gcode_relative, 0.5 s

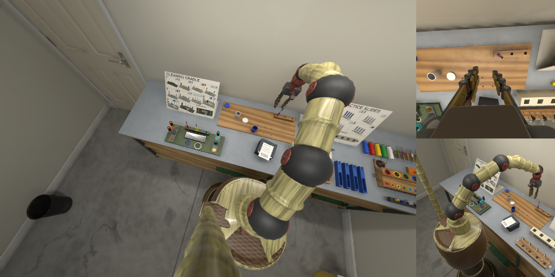R 770 -88 200, -1 1 -100, 4 -100 -1, 36. Base. Camera 38 208 1017, 37 12 -92, 31 -95 0

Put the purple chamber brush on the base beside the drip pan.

G91 G1 X25.6 Y-47.6 Z-62.1
